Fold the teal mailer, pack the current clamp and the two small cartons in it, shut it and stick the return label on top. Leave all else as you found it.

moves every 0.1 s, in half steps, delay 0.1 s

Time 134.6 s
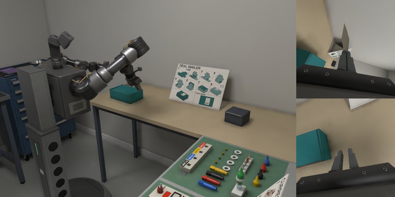C522 R474656697535584542576501435016e482566627 L421640788598514514513401506000e295609768

B495499563
B495499554
B496500541
R504500497 L504500497 B498500527
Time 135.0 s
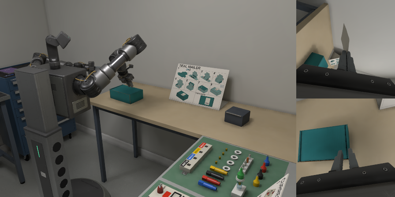C522 R457656715527584547585501448016e477566648 L390640796594513530511401508000e270609755

R505500495 L505500497 B500500511
L508500498
hold
hold
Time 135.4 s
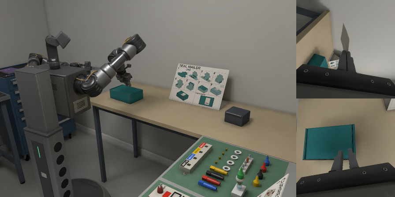C522 R457656717526584548586501450016e477566650 L388640797594514532512401508000e267609754

hold
R504490540486508509508 L531510461
R513484581471514518500 L566520423
R514482595466516523500 L578524414e557510517
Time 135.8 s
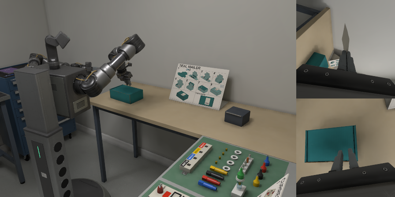C522 R457654725523590537584501445023e474567654 L395642789594513532511401508000e272610755

R513482591468516523500 L575524417e567508517
R508478578473514518500 L567520419e564516515
R506480568477512515500e412514579 L563518420e570520512
R505486552482510512500 L565522419e574526511
